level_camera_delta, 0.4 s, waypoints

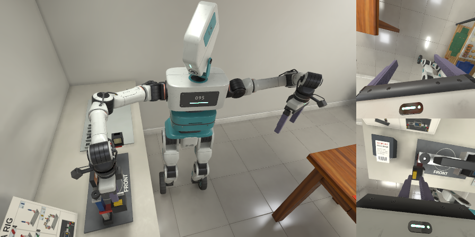R -215 719 346, -2 100 -1, -25 0 97, 27. L 570 641 688, 0 100 0, -81 0 -58, 128. Base. Camera 989, 3 67 74, 100 -4 0

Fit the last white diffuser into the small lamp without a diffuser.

R428394602501522500500 L500500500 B500500500
